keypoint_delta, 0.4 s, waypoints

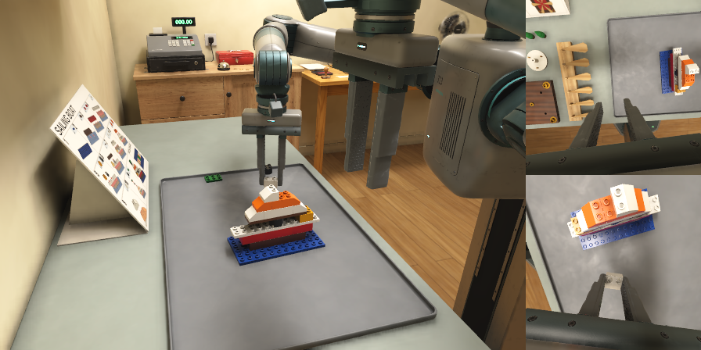R 19 396 825, 0 100 1, -100 0 8, 31. L 131 202 449, 0 100 0, -33 0 94, 43. Camera 1295, 0 42 91, 100 0 0

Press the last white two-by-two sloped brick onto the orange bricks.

R516440432480499474522500521 L500500500
